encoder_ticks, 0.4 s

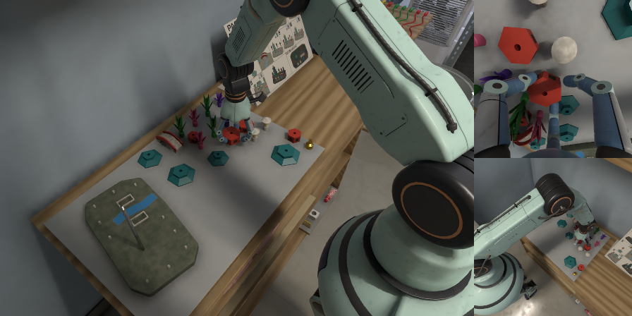R joints 20 55 89 3 32 -147, 516 -191 808, 0 0 -100, -57 82 0, 53, tips 0 -38 146, 24 14 144, -32 21 147. Torso joints 322. Base. Camera 73 374 1516, 40 -52 -75, -79 -61 0
2274,2672,3065,2078,2412,381,53,0,-38,146,24,14,144,-32,21,147,322,0,0,2048

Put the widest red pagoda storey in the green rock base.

2200,2543,3176,2071,2428,430,38,0,-30,144,23,14,145,-25,12,145,322,0,0,2048
